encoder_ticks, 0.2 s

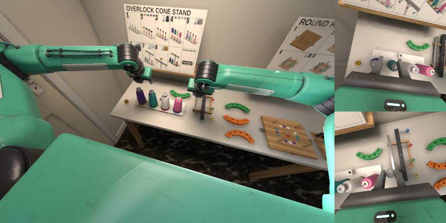R joints 91 23 -93 112 -118 87 90, 576 -23 159, 46 -1 -89, -1 -100 1, 28. L joints 100 60 -101 125 66 -74 -110, 568 260 188, 49 -1 -87, 0 -100 1, 42. Torso joints 563. Base. Camera 126 21 585, 56 16 -81, 27 -96 0
3080,2313,985,3317,704,3040,3071,28,3191,2727,902,3469,2800,1211,794,42,563,0,0,2048

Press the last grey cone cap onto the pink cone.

3082,2239,1000,3294,709,3036,3053,0,3187,2727,899,3469,2794,1215,796,42,567,0,0,2048
